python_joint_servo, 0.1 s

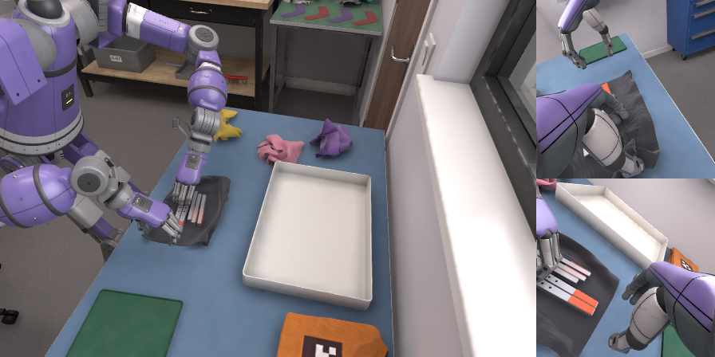R joints 23 57 -12 127 37 -67 31, 429 -268 72, -1 0 -100, 99 14 -1, 56, tips 15 11 124, 21 82 126, 4 82 125, -12 83 122. L joints 97 21 -103 90 98 -41 -18, 396 -78 23, -27 1 -96, -13 99 5, 64, tips 15 -7 125, 21 -86 125, 4 -86 126, -12 -87 122. Torso joints 431. Base. Camera 790 -712 762, -15 71 -69, 97 24 3
right.servo_j([0.405, 0.998, -0.202, 2.217, 0.653, -1.166, 0.545])
right.gripper.move(0.056)
right.move_thumb(0.015, 0.011, 0.124)
right.move_index(0.021, 0.082, 0.126)
right.move_middle(0.004, 0.082, 0.125)
right.move_ring(-0.012, 0.083, 0.122)
left.servo_j([1.699, 0.365, -1.794, 1.569, 1.718, -0.717, -0.319])
left.gripper.move(0.064)
left.move_thumb(0.015, -0.007, 0.125)
left.move_index(0.021, -0.086, 0.125)
left.move_middle(0.004, -0.086, 0.126)
left.move_ring(-0.012, -0.087, 0.122)
torso.move(0.431)
base.move(0.000, 0.000, 0.000)

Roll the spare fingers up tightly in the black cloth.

right.servo_j([0.407, 1.000, -0.202, 2.212, 0.656, -1.163, 0.542])
right.gripper.move(0.055)
right.move_middle(0.004, 0.083, 0.125)
right.move_ring(-0.013, 0.083, 0.122)
left.servo_j([1.706, 0.371, -1.791, 1.581, 1.718, -0.721, -0.312])
left.move_middle(0.004, -0.086, 0.125)
left.move_ring(-0.013, -0.087, 0.122)
